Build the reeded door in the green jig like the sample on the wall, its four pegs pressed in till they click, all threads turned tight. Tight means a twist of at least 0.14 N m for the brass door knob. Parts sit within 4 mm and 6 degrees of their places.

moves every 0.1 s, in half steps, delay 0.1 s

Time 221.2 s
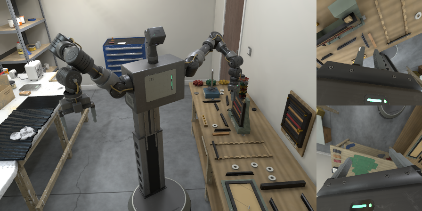C529 R413634460500600500586500550110e389566519 L633720658501600492440494420026e599616703

L471518456504462505500
L473522457504462502500
L474524459504462502500
L473526461505464503500
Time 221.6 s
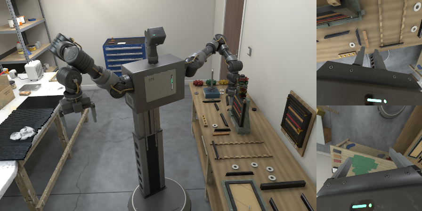C529 R413634460500600500586500550110e389566519 L626726647501600495469496405026e608621697

L474528459505464503500
L474530459504462500500
L475532462504462500500
L476532465504462500500
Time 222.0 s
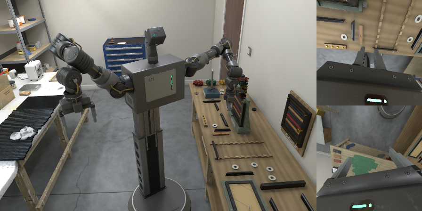C529 R413634460500600500586500550110e389566519 L621731639501600499493499400026e616626691

L476532465504462500500
L476534465504464500500
L477538466504464500500
L479538467504462500500
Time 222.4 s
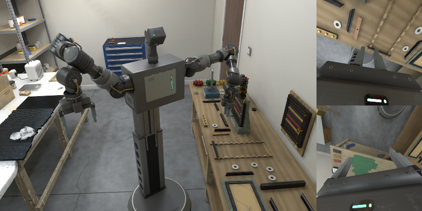C529 R413634460500600500586500550110e389566519 L615740631500600503525503403026e626637678

L478538468505462498500
L477540470505464498500
L476540472505464498500
L478542473505462498500
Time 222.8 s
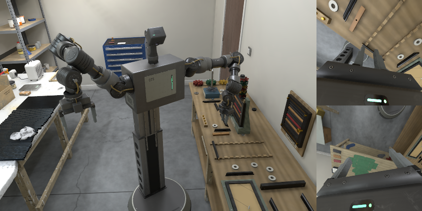C529 R413634460500600500586500550110e389566519 L611748624500600507548506413026e631645669

L478544473504462497500
L479542475505464496500e513542446
L479544475505462496500e510542442
L479546475505462496500
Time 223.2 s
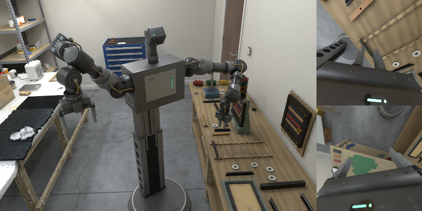C529 R413634460500600500586500550110e389566519 L605759618500599511574507433026e635658653

L480546478505464496500
L479544480505464496500
L479546480505464496500
L481548481505464496500
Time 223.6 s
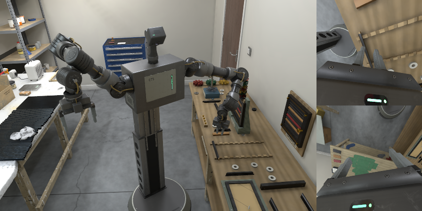C529 R413634460500600500586500550110e389566519 L601769613500599515590507456026e635668643

L482548484505464496500
L482548484505464494500
L481548485505464494500
L480546487504464493500
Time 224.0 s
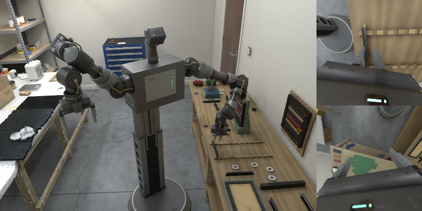C529 R413634460500600500586500550110e389566519 L596780610500598519598504483026e632678634

L483540489503470495500
L487530491502478496500
L494518495502486496500
L498508499
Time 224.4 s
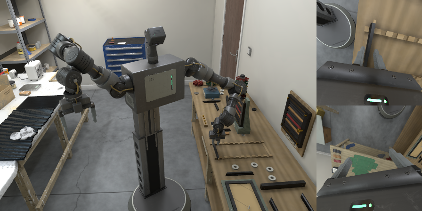C529 R413634460500600500586500550110e389566519 L594787608500598521600500501026e629684630

hold
hold
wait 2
L498518504
L496534507
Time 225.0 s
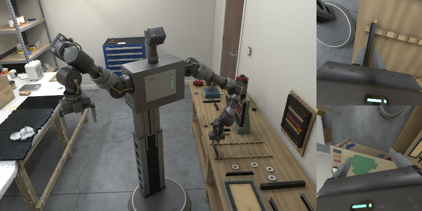C529 R413634460500600500586500550110e389566519 L594788608500598521600500501026e628685630

L497540505
L500536500
L500522500
hold
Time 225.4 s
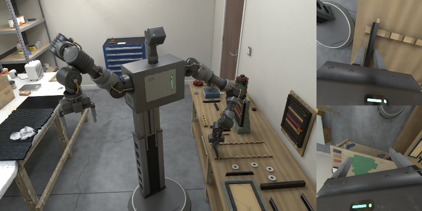C529 R413634460500600500586500550110e389566519 L593796609500598521600500501026e626689630

hold
L500500500500500500474
L500500500
hold
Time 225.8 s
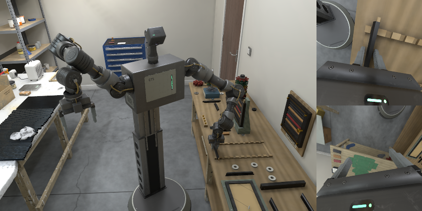C529 R413634460500600500586500550110e389566519 L593796609500598521600500501014e626689630

hold
L500496500e505494496
L500478500e510484498
L500460500
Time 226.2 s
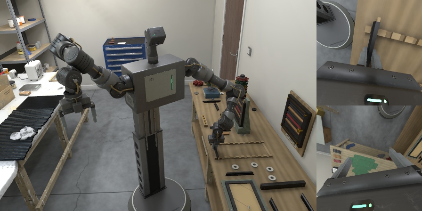C529 R413634460500600500586500550110e389566519 L593796609500598521600500501013e626689629

L500454500
L500460500
L500476500
hold
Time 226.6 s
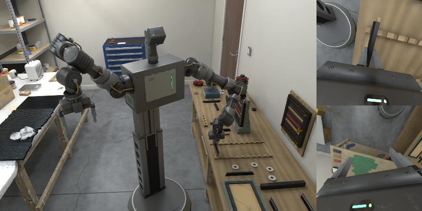C529 R413634460500600500586500550110e389566519 L593786609500598521600500501013e629684630

hold
hold
L510482514
L523462530
L533444544
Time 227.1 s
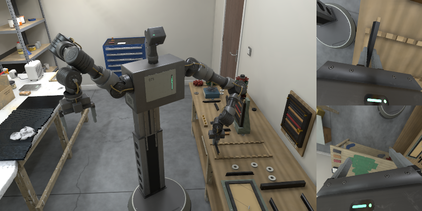C529 R413635460500600500586500550110e389566519 L595784611500598521600500501013e631680634

L540432557
L543428565
L543428565
L544430563
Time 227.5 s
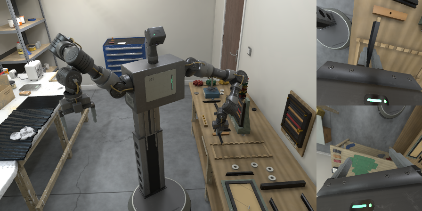C529 R413634460500600500586500550110e389566519 L602771622500598521600500501013e634668647

L543430565
L542430567
L544430568
L543432570
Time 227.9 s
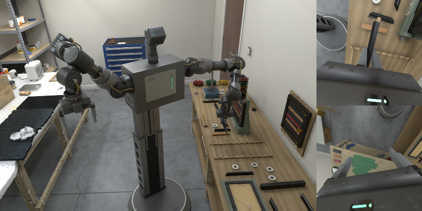C529 R413634460500600500586500550110e389566519 L613753638500598521600500501013e631645670

L543434570
L543436570e451430572
L543436572
L545438573
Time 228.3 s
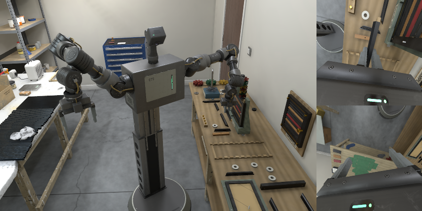C529 R413634460500600500586500550110e389567519 L622740651500598521600500501013e623632682

L546440576
L549444575
L550446578e451462538
L551450579
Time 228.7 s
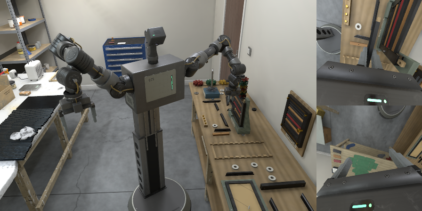C529 R413634460500600500586500550110e389566519 L633725670499598521600500501013e608617696

L553456580
L557464582
L558472580
L556488570
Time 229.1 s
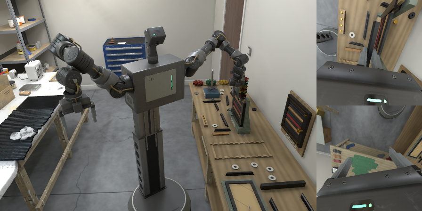C529 R413634460500600500586500550110e389566519 L645716687499598520600500501013e603612698

L551506558
L537526533
L521534511
L509524500
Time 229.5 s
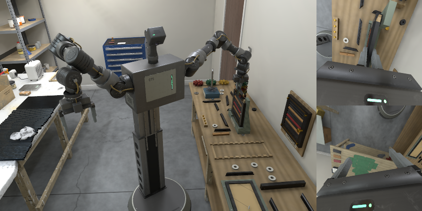C529 R413634460500600500586500550110e389566519 L655719698499598521600500501013e607615696

hold
hold
L498498499
hold
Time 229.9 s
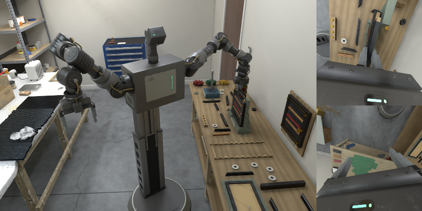C529 R413634460500600500586500550110e389566519 L655721698500598521600500501013e608616696

hold
hold
L502512501497500501500
L502522501493500501500
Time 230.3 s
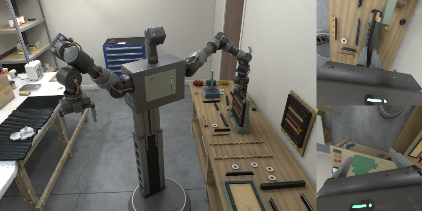C529 R413634460500600500586500550110e389566519 L656721698500598521600500501013e608617696

L500526500491500500500
L500526500492500498500
L499522497e500516504
L499516497e504516502
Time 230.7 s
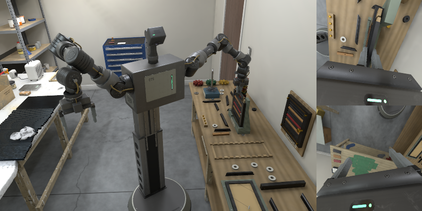C529 R413634460500600500586500550110e389566519 L656727698500599515600500501013e608620697

L499514502
L500512504
L500514504
L499516502
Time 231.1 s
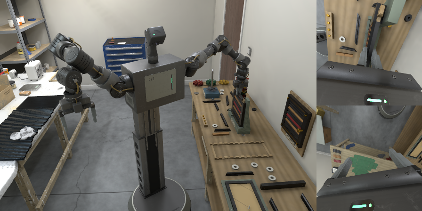C529 R413634460500600500586500550110e389566519 L656730698500599515600500501013e609622696

L500516500504500500500
L501512498509500500500
L499512497509500500500
L499510497506500501500
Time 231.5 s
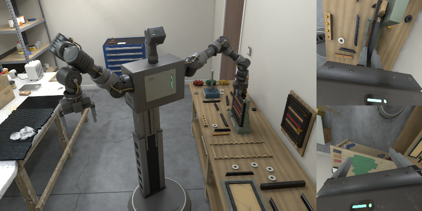C529 R413634460500600500586500550110e389566519 L656733698500598519600500501013e612623695

L499506497
hold
hold
hold
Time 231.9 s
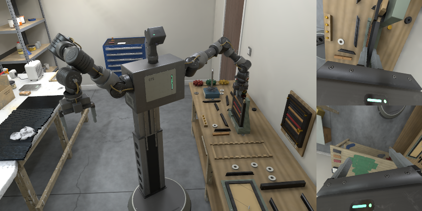C529 R413634460500600500586500550110e389566519 L656734698500598521600500501013e612624694

hold
L500502500500500500513
hold
hold
hold
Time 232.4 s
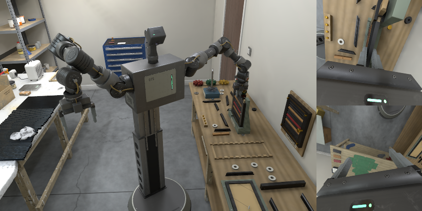C529 R413634460500600500586500550110e389566519 L655734698500598521600500501026e612624694

L502496501
L500478500
L500460500
L498448499
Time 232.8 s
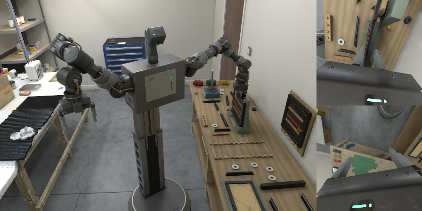C529 R413634460500600500586500550110e389566519 L656731698500598521600500501026e611622695

L498442499
L500430500
L499420502
L500416500
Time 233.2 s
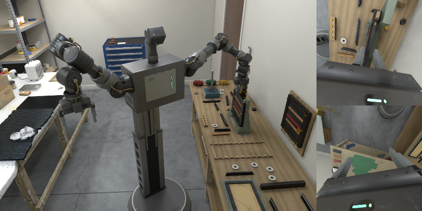C529 R413634460500600500586500550110e389566519 L656717698500598521600500501026e606614697

L500422500
L499440502
L500458500e493470492
L500480500e498476490
